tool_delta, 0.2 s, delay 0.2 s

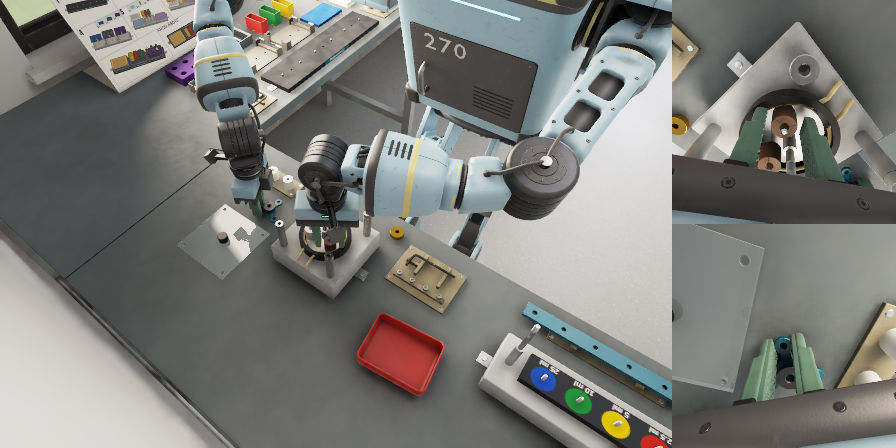R -202 769 629, 0 100 0, 14 0 99, 17. L -35 698 483, 0 100 0, -100 0 5, 34. Base. Camera 781, -3 80 60, 100 3 0

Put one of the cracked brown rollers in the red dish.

R500500498500500500514 L500500498500500500466 B500500500
